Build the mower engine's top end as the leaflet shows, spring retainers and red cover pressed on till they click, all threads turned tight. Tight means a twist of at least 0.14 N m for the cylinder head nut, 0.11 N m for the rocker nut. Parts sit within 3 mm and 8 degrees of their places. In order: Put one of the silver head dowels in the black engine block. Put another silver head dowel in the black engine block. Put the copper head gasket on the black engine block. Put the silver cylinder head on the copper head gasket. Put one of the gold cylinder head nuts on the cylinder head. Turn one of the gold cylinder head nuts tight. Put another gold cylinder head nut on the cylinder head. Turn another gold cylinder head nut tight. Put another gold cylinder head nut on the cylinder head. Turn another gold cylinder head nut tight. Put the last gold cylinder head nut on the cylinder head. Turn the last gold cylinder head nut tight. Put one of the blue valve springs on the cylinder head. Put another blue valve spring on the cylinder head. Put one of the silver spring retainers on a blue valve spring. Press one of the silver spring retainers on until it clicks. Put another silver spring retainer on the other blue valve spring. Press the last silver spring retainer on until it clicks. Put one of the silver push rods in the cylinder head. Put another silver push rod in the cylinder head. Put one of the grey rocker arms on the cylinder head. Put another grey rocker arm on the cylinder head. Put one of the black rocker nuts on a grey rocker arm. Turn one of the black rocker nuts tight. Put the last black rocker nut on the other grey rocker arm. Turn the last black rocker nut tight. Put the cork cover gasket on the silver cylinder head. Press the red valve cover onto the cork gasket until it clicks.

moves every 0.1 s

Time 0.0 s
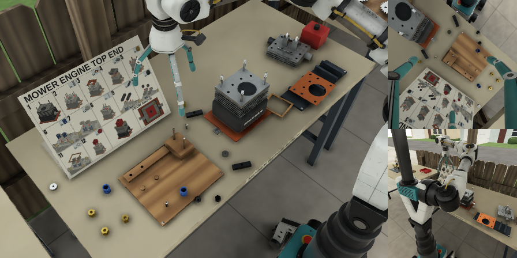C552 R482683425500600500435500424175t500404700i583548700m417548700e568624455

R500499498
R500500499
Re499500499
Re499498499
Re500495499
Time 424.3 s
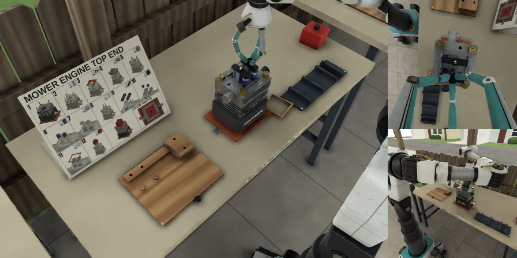C552 R542698469500600500473500596011t500488698i510506699m489506699e633639463

R500499499500577500500
R500498499500578501500
R500498499500578501500
R500498498500578500500
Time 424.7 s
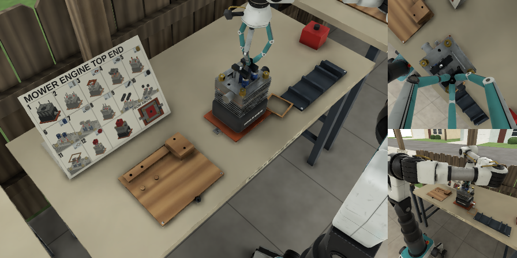C552 R542698469500600500553500585011t500488698i510506699m489506699e633639463

R500498498500574500500t500507498i490495496m509495497
R500499498500555500500t500502499i496498499m503498499
Rt500499500i501500500m499500500
Rt500498500i501501500m499500500
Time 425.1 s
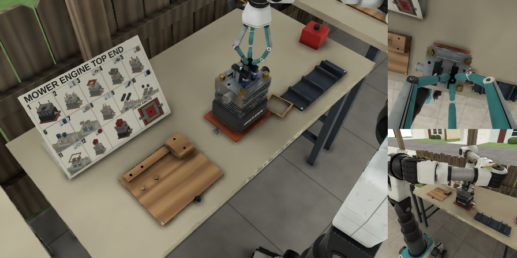C552 R542698469500600500590500543014t500487699i511507699m488507699e633640463

Rt500498500i501501500m498501500
Rt500498500i501501500m498501500
Rt500494500i505503500m495503500
Ri506503500
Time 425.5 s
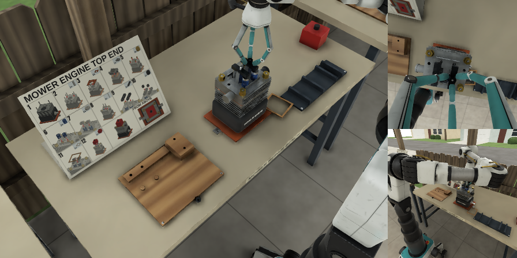C552 R542699469500600500591500542022t500482699i515509699m484509699e633640463

Rt500495501
Rm498501500
Rm499501500
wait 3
R500498499500477500500e501496500
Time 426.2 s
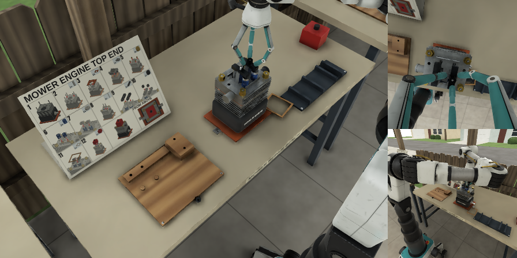C552 R542699469500600500591500542029t500479700i518510699m482510699e633640463

R500498499500453500500
R500498499500433500500
R500498498501424500500
R501498498501421500500
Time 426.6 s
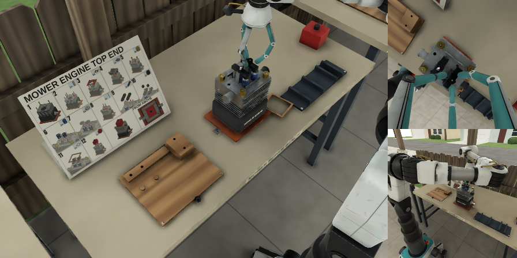C552 R542698469500600500554500584030t500479700i518510699m482511699e633639463

R500499498500420500500e502498500
R500499498500420500500
R500499499500420500500
R500499499500419500500
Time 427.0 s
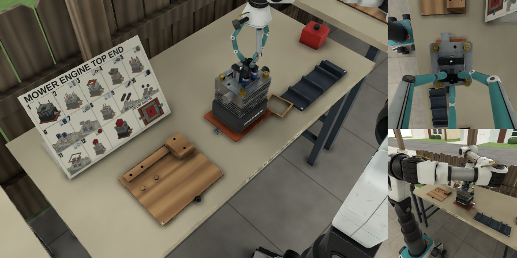C552 R542698469500600500472500596030t500479700i518510699m482511699e633639464

R501499498500419500500
R500499498500419499500
R500498498500419500500e502499499
R500498498500420500500
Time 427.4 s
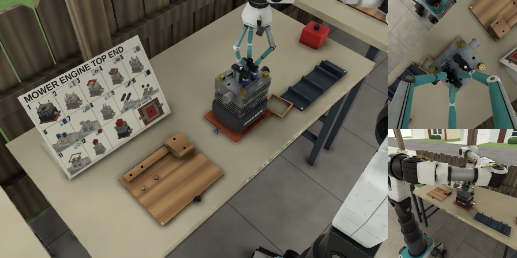C552 R542699469500600500409500541030t500479700i518510699m482511699e633639464

R500498499500420500500
R500499498501420500500
R500499499501419500500
R500499498501419500500e502498500
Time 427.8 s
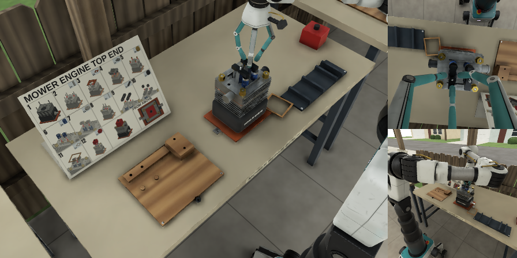C552 R542699469500600500409500458030t500479700i518510699m482511699e633639463

R500498498500419500500
R500498498500420500500
R500499499500424500500t500503500i498499500m502499500
R500498499500444500500t500505500i493496500m507496500
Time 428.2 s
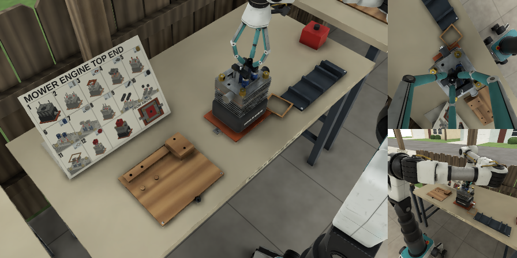C552 R542698469500600500472500404029t500479700i518510699m482510699e633639463

R500499498500466500500t500505500i492495500m509495500
Rt500505500i496498500m504498500
R500499498t500505500i497498500m503498500
Rt500502499i497498499m503498499
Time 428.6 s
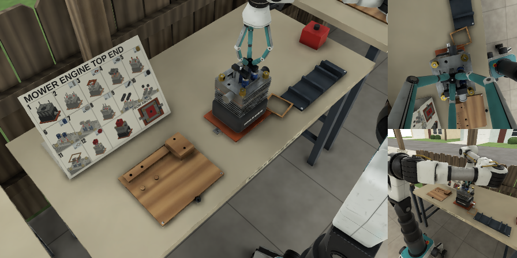C552 R542698469500600500501500400015t500486700i512507700m488507699e633639463

R500499499501500500500t500505498i491495497m508495497
Rt500506497i490494496m510495496
Rt500507498i490494496m510495496
hold
hold
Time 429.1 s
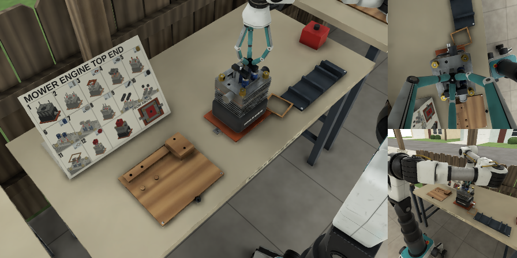C552 R542699469500600500501500400012t500488699i511506699m490506699e633639463

R500498499500524500500
R500498499500548500500t500505498e502497500
R500498498500568500500
R500498498500576500500
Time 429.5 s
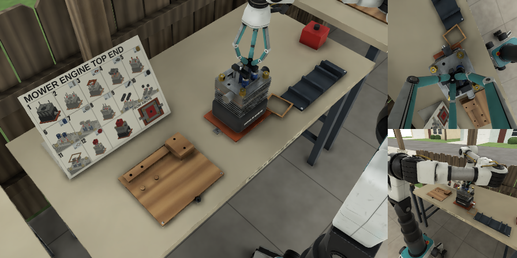C552 R542699469500600500465500406012t500488699i511506699m490507699e633639463

R500498498500578500500t500507498i487494495m510492496
R501499499500579500500t500508498i486494495m511492496
R501498498500580500500t500509497i485493494m513491495
R500498498500580500500e502499500
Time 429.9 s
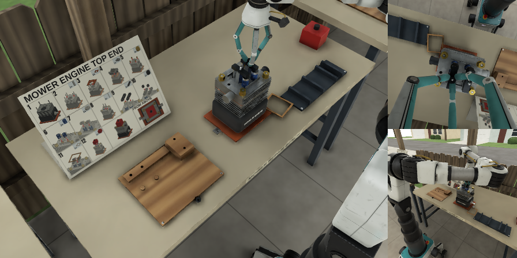C552 R542699469500600500407500464011t500488699i511506699m490506699e633639463

R500499498500580500500
R500499498500580500500
R500498498500581500500
R500498498500581500500
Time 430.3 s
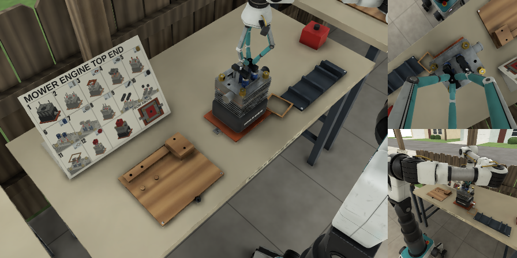C552 R542699469500600500412500547011t500488699i511506699m490506699e633639464

R500499498500580500500e504500499
R500499498501576500500
R500498498501556500500
R500498498500533500500
